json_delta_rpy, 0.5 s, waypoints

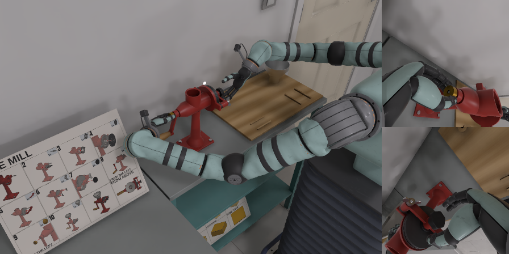R 522 160 1015, -2 100 -2, 1 -2 -100, 59, tips 12 4 104, 20 76 105, 5 75 105. L 522 403 1011, 0 -100 0, -83 0 56, 16, tips 12 -25 104, 19 -54 105, 5 -53 105. Base. Camera -227 931 1779, 58 -47 -67, -63 -77 0

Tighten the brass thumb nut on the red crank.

{"right": {"position": {"x": -0.1, "y": 45.3, "z": -0.4}, "rotation": {"roll": 0.8, "pitch": 0.6, "yaw": -0.8}, "thumb": {"thumb_x": 0.1, "thumb_y": -0.2, "thumb_z": 0.0}, "index": {"index_x": 0.0, "index_y": 0.2, "index_z": 0.0}, "middle": {"middle_x": 0.0, "middle_y": 0.2, "middle_z": 0.0}}, "left": {"position": {"x": 0.0, "y": 0.5, "z": 0.6}, "grip": 0.01, "thumb": {"thumb_x": 3.6, "thumb_y": -17.1, "thumb_z": -6.0}, "index": {"index_x": -1.7, "index_y": 10.9, "index_z": -3.5}, "middle": {"middle_x": 0.5, "middle_y": 7.1, "middle_z": -2.6}}}
